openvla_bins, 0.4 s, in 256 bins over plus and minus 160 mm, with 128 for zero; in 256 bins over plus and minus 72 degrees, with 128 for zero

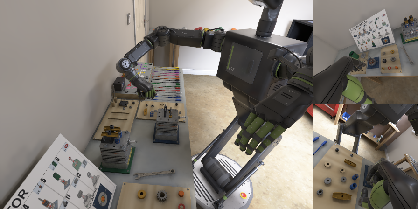R -53 -30 1002, 6 83 56, 95 12 -27, 11, tips 17 28 106, 18 64 107, 6 44 74, -10 40 66, -21 39 59. L 252 78 451, -2 82 56, 90 -23 36, 96, tips 15 12 123, 21 -106 124, 4 -106 125, -13 -107 122, -28 -104 102. Base. Camera 652, 2 -83 -56

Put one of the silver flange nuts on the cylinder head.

85 131 162 127 172 159 32 128 124 130 127 135 131 128 128 129 128 128 129 127 128 129 128 128 128 128 128 128 255 128 128 128 128 128 128 128 128 128 128 128 128 128 128 128 128 128 128
